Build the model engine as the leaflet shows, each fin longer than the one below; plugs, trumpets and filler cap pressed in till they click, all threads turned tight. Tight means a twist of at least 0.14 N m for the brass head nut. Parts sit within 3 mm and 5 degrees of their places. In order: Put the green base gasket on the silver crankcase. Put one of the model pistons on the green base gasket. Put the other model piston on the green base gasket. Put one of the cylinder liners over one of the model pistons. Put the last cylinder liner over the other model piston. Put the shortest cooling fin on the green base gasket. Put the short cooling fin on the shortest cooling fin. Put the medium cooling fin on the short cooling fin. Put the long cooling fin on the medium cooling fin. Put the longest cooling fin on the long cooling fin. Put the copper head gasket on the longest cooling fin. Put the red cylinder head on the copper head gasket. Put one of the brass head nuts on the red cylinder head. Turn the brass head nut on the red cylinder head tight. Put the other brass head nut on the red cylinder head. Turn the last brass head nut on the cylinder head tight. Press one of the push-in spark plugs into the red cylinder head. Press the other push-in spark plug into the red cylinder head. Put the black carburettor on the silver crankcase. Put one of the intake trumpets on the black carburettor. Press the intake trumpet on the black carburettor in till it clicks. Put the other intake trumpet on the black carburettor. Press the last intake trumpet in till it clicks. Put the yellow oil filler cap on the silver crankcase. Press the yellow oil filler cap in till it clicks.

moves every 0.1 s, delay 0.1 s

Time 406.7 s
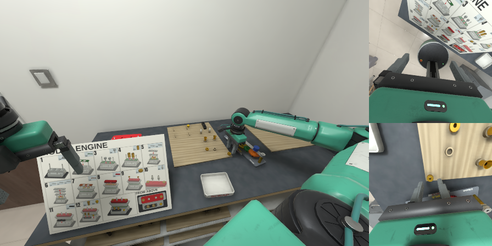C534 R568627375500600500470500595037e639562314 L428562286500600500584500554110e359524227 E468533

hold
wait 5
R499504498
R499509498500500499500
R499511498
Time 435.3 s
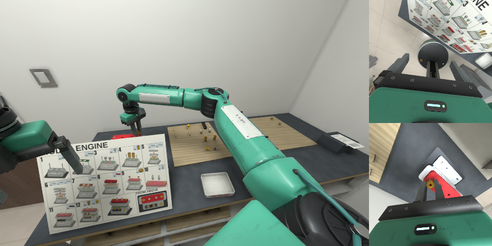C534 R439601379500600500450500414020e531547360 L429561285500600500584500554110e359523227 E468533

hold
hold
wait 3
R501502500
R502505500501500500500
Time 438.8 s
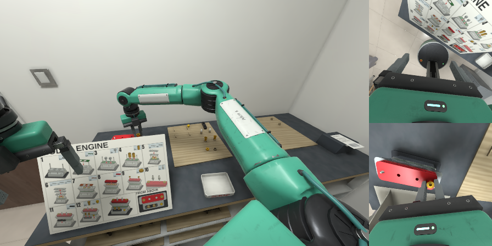C534 R439605379501600501585499552020e531540358 L429562285500600500584500554110e360523227 E468533

R501500499500552500500e496496498
R501500499500551500500
R501500499500551500500e495495498
R501500499500551500500
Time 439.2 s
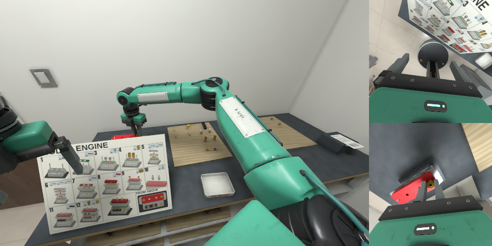C534 R439605379501600501594499467020e530537358 L429561285500600500584500554110e359523227 E468533

R501500499500551500500e496494497
R501500499500550500500
R501500499500545500500
R501500499500537500500e496496498
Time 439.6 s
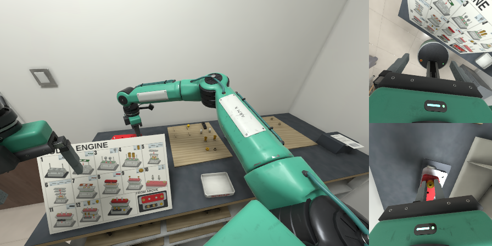C534 R439604379501600500544500410020e529534357 L428561285500600500584500554110e360523227 E468533

R501500499500521500500
hold
hold
R501500499500500500510
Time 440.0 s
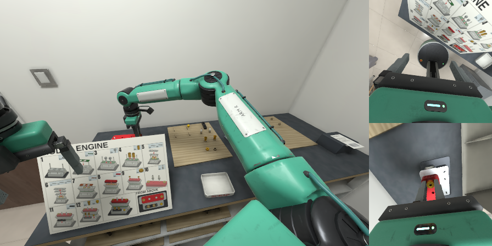C534 R439604379501600500510500400020e529532356 L429561285500600500584500554110e360523227 E468533

R501500499500500500509
hold
hold
R501499499
R501500499
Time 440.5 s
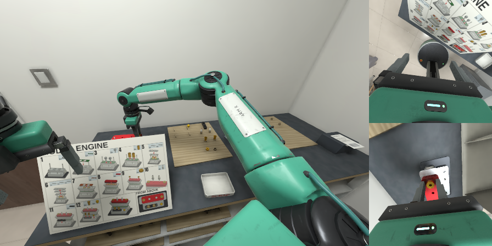C534 R440605379501600500510500400029e529532356 L429561285500600500584500554110e360523227 E468533

R500501499500497500500
R500500499500484500500
R501499499500469500500
R501499500500458500500e499506501
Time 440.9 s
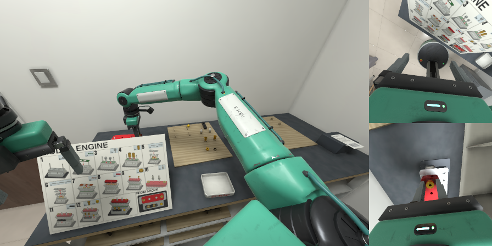C534 R439605379501600500527500404029e529533356 L429561285500600500584500554110e360523227 E468533

R501499499500452500500
R501498499500449500500
R501500499500448500500e499509502
R501500500500448500500
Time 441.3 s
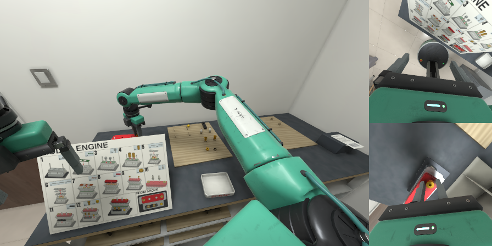C534 R439605379501600500585499447029e530536357 L429561285500600500584500554110e360523227 E468533

R501499500500448500500e498509502
R501499499499448500500
R501499499500448500500e498507501
R501499500500448500500
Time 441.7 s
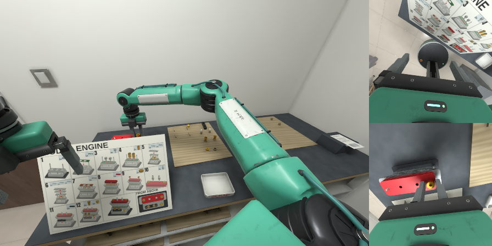C534 R439606379501600500597499524029e530540358 L429562285500600500584500554110e359523227 E468533

R501499500500448500500e498506501
R501499499500448500500
R501499499500448500500e498507501
R501500499500448500500
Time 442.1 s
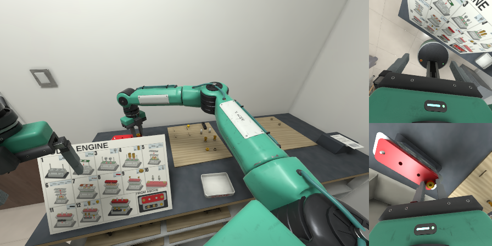C534 R439606379502600501551499586029e530542359 L429562285500600500584500554110e359523227 E468533

R500499499500448500500e498505500
R501499499500448500500
R501498499500449500500e497506501
R501499499500449500500
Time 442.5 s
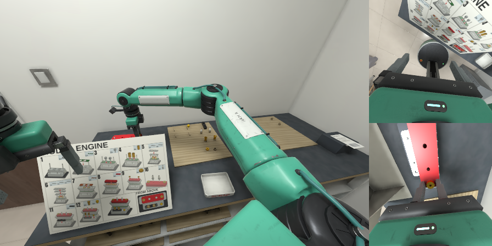C534 R439605379501600501483499599029e531544359 L429561285500600500584500554110e360523227 E468533

R500500499500448500500e498504500
R501500499500448500500
R501498499500448500500
R501499500500448500500e498504500
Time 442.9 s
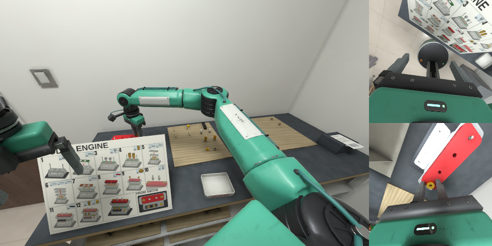C534 R439606379501600501418500557029e531546360 L429562285500600500584500554110e359523227 E468533

R501499500500449500500
R500499499500448500500
R501499499500448500500e498504500
R501499499500448501500
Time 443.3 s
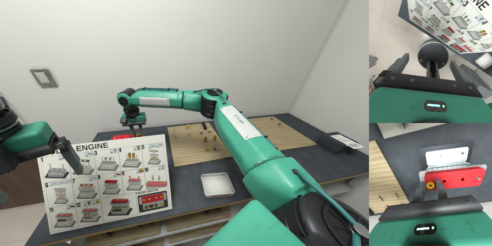C534 R439606379501600501404501471029e531548360 L429562285500600500584500554110e359523227 E468533

R501499499500449501500e500503500
R501499499500455500500
R501498500500464500500
R500499499500479500500
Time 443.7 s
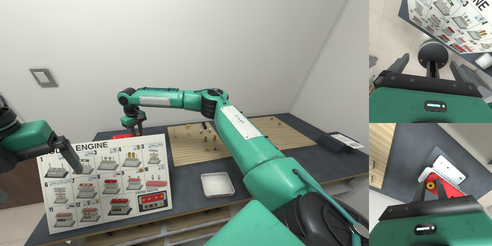C534 R439605379500600501447501415029e531548360 L429561285500600500584500554110e360523227 E468533

R501500499
R501499499500499500500
R501499499500500500471
hold
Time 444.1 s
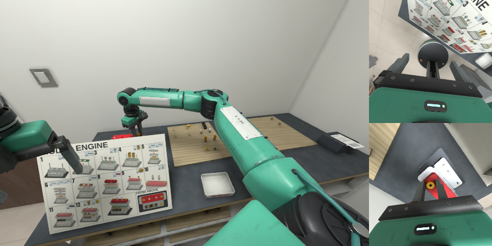C534 R439605379501600501458501409029e531549360 L429561285500600500584500554110e360523227 E468533

hold
hold
R501499499500503500500
R501499499500516500500
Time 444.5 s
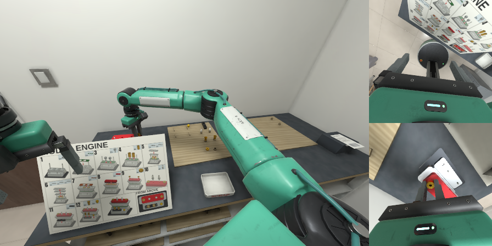C534 R439605379501600501457501410019e531549360 L429561285500600500584500554110e360523227 E468533

R501499499500531500500e498496499
R501499499500542500500
R501499499500549500500
R501499499500552500500e497498499
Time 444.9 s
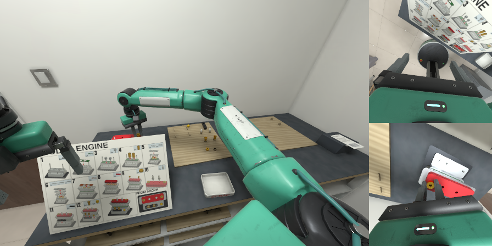C534 R439605379501600501418501442019e531548360 L429562285500600500584500554110e360523227 E468533

R501499499500552500500
R501499499500552500500
R501499499500552500500e497497499
R501499499500552500500
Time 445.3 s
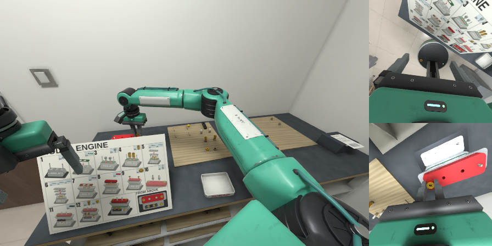C534 R439605379501600501402501519019e531547360 L429561285500600500584500554110e360523226 E468533

R501499499501552500500
R501499499501552500500e495497499
R501499499500552500500
R501499499500553500500e497495498
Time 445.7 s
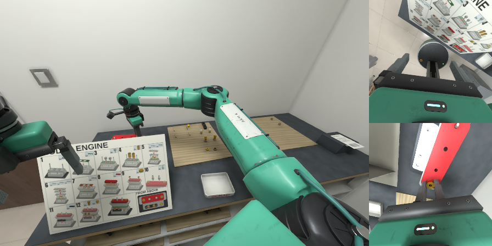C534 R439605379501600501445500583019e531545359 L429562285500600500584500554110e360523227 E468533

R501499499500553500500
R501499499500553500500
R501499499500552500500e496497499
R501499499500552500500
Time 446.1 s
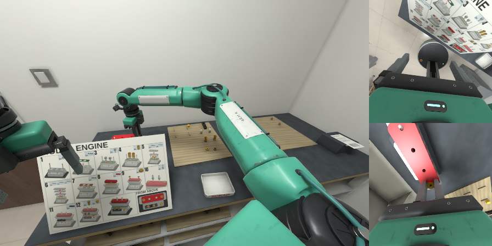C534 R439605379501600501523499597019e531543359 L429561285500600500584500554110e360523226 E468533

R501499499500552500500e497495498
R501499499500552500500
R501499499500553500500
R501499499500553500500e496495498
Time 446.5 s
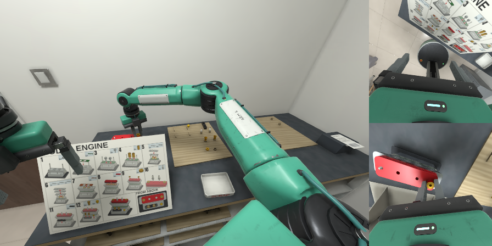C534 R439605379501600501586499552019e530541358 L429562285500600500584500554110e360523227 E468533

R501499499500553500500
R501499499500552500500
R501499499500552500500e496494498
R501499499500552500500
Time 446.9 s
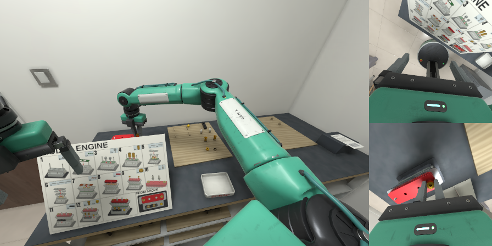C534 R439605379501600500599499484019e530539358 L429561285500600500584500554110e360523227 E468533

R501499499500553500500
R501499499500553500500e495493497
R501499499500551500500
R500499498500545499500
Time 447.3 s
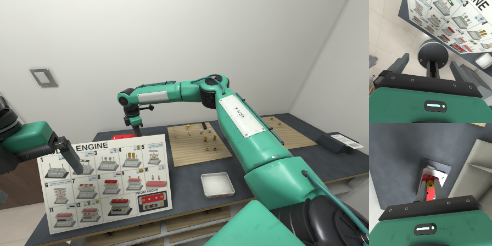C534 R439605379500600500548500412019e529535357 L429562285500600500584500554110e359523227 E468533

R500499499500537499500
R500499499500521500500
R501499499500507500500
hold
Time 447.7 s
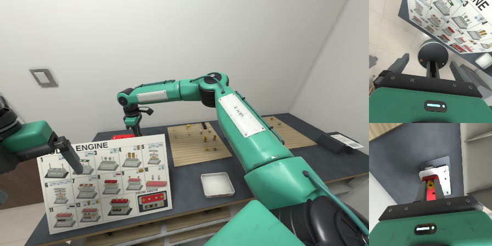C534 R439605379501600500505500400019e529533356 L429561285500600500584500554110e359523227 E468533

hold
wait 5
R502499499500500500510
hold
R501499499
